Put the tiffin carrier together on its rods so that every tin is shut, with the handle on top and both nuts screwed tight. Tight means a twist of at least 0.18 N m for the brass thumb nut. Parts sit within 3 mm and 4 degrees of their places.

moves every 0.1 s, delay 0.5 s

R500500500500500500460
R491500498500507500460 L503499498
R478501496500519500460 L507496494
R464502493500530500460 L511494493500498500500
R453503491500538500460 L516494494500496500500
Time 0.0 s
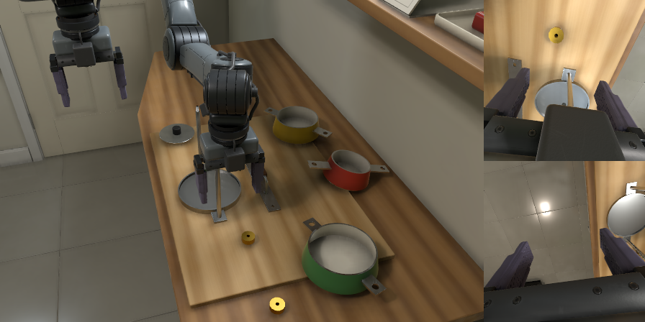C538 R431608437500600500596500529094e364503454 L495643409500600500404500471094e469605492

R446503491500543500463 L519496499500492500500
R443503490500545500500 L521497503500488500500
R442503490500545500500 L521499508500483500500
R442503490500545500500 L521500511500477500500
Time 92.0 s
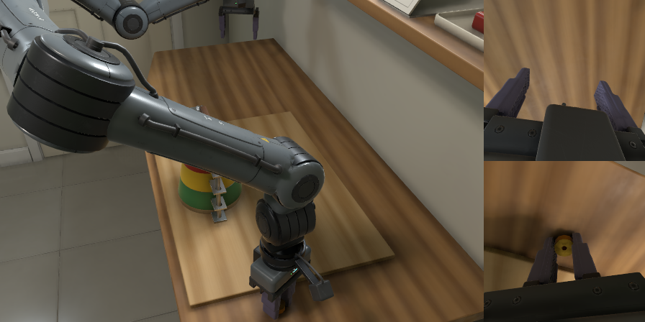C538 R516668363500600500431500428024e460554345 L498642598500600500599500489094e421612557

R490457537500482501500
R489462543500475501500
R487467548500470501500
R485469551500467501500
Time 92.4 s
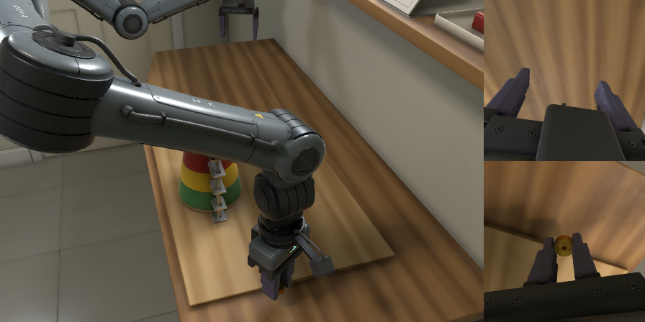C538 R515656367500600500434500425024e455552342 L498642598500600500599500489094e421612557

R485470552500465501500e520486514
R485470552500465501500e523477519
R485470552501466501500e523470523
R484470552501466501500e522463527
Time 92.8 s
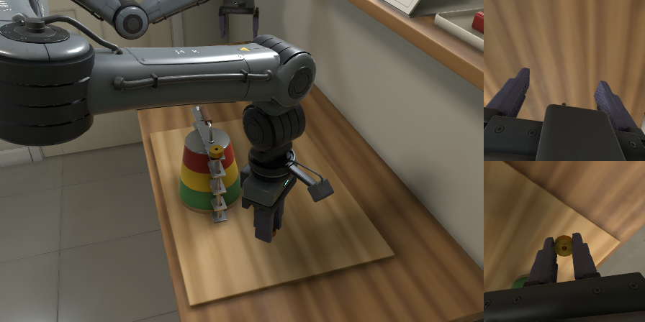C538 R511637383500600500456500410024e455548341 L498642598500600500599500489094e421612557

R483472552500466501500e521455533
R483474552500467500500e519457537
R481476552500468501500e518466538
R479479552500468501500e517473540
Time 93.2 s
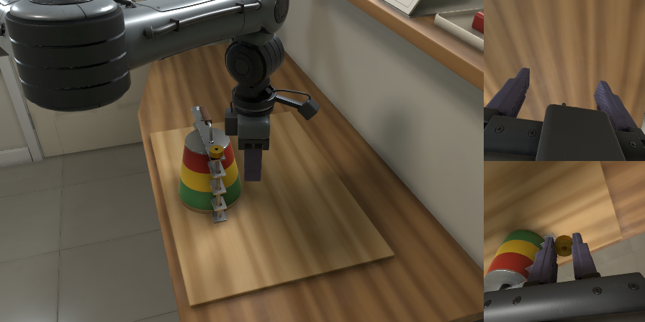C538 R505623405500600500506500400024e463542348 L498642598500600500599500489094e421612557

R479487548501466501500e514478538
R479496541501464501500e513486535
R479509530500460501500e513496529
R479521521500458500500e512502524
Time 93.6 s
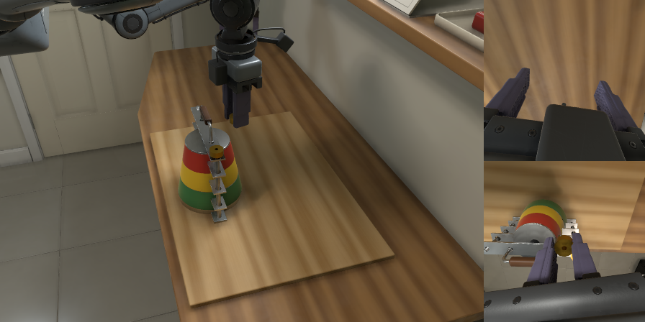C538 R497611428500600499554499416024e472524362 L498642598500600500599500489094e421612557

R480527515501459500500e510504521
R483528511501463500500e512513516
R488524507500474500500e512517512
R492518505500485500500e508511509
